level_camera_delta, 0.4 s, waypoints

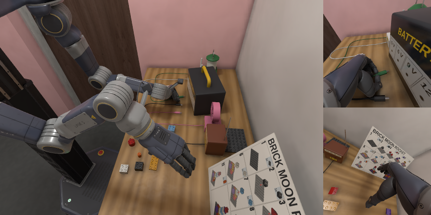R -6 457 242, 0 100 0, 94 0 -34, 96, tips 15 -12 123, 21 106 124, 4 106 125, -13 107 122, -28 104 102. L 50 696 741, 49 87 8, 16 0 -99, 0, tips 17 -34 106, 19 -55 108, 7 -44 71, -10 -40 63, -21 -39 57. Base. Camera 693, -5 72 69, 100 7 0

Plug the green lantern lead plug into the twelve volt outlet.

R500500500 L500479499500500500499t500497499i500502499m500500499r500499499l500500499 B500500500
